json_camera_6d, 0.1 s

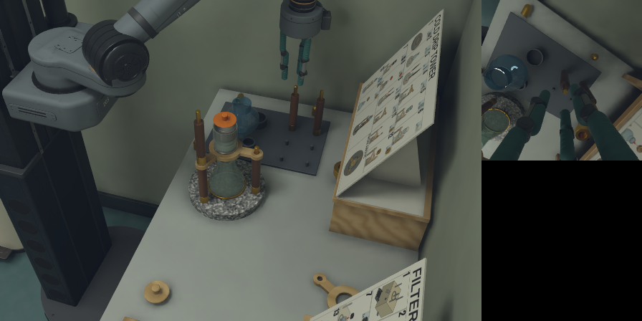R 142 -224 1462, -1 70 71, 52 -60 61, 38. Camera 1852, 0 -70 -72
{"arm": {"position": [0.142, -0.224, 1.462], "rotation": [-0.854, -0.378, 0.359, 0.521, -0.600, 0.607], "gripper": 0.038}}

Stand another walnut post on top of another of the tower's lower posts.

{"arm": {"position": [0.146, -0.217, 1.472], "rotation": [-0.854, -0.371, 0.364, 0.520, -0.612, 0.596], "gripper": 0.038}}
